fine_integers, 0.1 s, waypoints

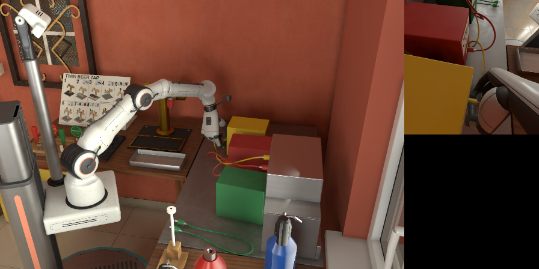R 773 282 41, 60 13 -79, -55 -65 -53, 3, tips 20 49 154, 26 82 157, 9 65 89, -15 61 79, -32 60 72. Base. Camera 180 -1450 1072, 22 85 -48, 96 -27 -2
77339,28173,4125,-24415,10540,-7357,265,2042,4922,15400,2578,8173,15713,885,6461,8886,-1459,6148,7871,-3157,5965,7165,0,0,0

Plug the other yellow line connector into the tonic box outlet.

77232,28162,4190,-24409,10544,-7326,0,2854,8098,13593,3251,5134,13622,888,6458,8897,-1506,6167,7900,-3104,5958,7089,-22,11,10
